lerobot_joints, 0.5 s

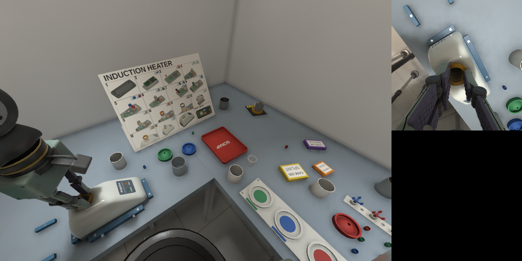R joints -109 105 55 131 55 103 74, 455 180 127, 3 0 -100, 97 -25 3, 20. Torso joints 581. Base. Camera 234 -27 465, 69 -24 -68, -32 -95 0
{"j1.pos": -109.4, "j2.pos": 104.9, "j3.pos": 54.7, "j4.pos": 131.0, "j5.pos": 55.4, "j6.pos": 103.0, "j7.pos": 73.8, "grip.pos": 17, "t1.pos": 580.7, "forward.pos": 0.0, "left.pos": 0.0, "turn_left.pos": 0.0}

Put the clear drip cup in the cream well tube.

{"j1.pos": -105.5, "j2.pos": 109.6, "j3.pos": 51.7, "j4.pos": 131.6, "j5.pos": 50.4, "j6.pos": 100.4, "j7.pos": 67.4, "grip.pos": 17, "t1.pos": 581.9, "forward.pos": -0.1, "left.pos": 0.1, "turn_left.pos": 0.0}
